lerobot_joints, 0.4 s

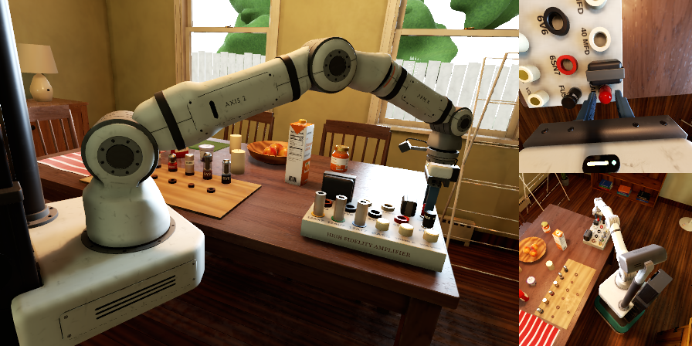R joints 24 62 50 0 68 41, 723 -301 86, 0 0 -100, 91 41 0, 35. Torso joints 437. Base. Camera -117 -536 400, 65 69 -32, 74 -67 6
{"j1.pos": 24.5, "j2.pos": 61.7, "j3.pos": 50.3, "j4.pos": 0.2, "j5.pos": 67.9, "j6.pos": 41.4, "grip.pos": 32, "t1.pos": 436.6, "forward.pos": 0.0, "left.pos": 0.0, "turn_left.pos": 0.0}

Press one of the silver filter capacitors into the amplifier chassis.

{"j1.pos": 23.0, "j2.pos": 55.0, "j3.pos": 56.2, "j4.pos": 0.2, "j5.pos": 68.7, "j6.pos": 42.8, "grip.pos": 43, "t1.pos": 436.5, "forward.pos": 0.1, "left.pos": 0.1, "turn_left.pos": 0.0}
